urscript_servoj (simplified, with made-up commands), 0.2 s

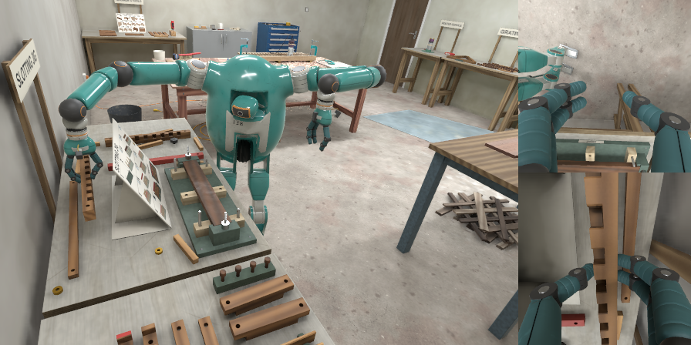R joints 80 79 -83 56 104 -79 61, 502 -572 123, 1 -2 -100, 38 -92 3, 22, tips 0 -19 145, 12 21 146, -12 20 146. L joints 90 83 -69 123 -76 89 80, 369 260 214, 0 0 -100, 94 34 0, 46, tips 0 32 146, 12 -31 146, -12 -31 147. Torso joints 483. Base. Camera 1461 -106 721, -85 11 -51, 9 99 8
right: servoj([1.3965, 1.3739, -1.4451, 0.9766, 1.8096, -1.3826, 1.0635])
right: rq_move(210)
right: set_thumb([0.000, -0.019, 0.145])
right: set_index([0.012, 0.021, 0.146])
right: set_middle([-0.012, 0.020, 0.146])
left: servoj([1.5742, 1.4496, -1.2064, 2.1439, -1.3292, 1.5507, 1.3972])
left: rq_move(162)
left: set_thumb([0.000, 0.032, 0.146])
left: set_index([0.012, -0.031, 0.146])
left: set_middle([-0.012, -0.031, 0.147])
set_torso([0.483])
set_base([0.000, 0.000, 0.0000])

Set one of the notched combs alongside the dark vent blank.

right: servoj([1.4812, 1.4145, -1.4139, 1.0003, 1.7854, -1.4962, 1.0866])
right: rq_move(239)
right: set_thumb([0.000, 0.012, 0.127])
right: set_index([0.012, -0.006, 0.136])
right: set_middle([-0.012, -0.005, 0.135])
left: servoj([1.5729, 1.4500, -1.2069, 2.1439, -1.3297, 1.5498, 1.3965])
left: rq_move(161)
left: set_middle([-0.012, -0.032, 0.147])
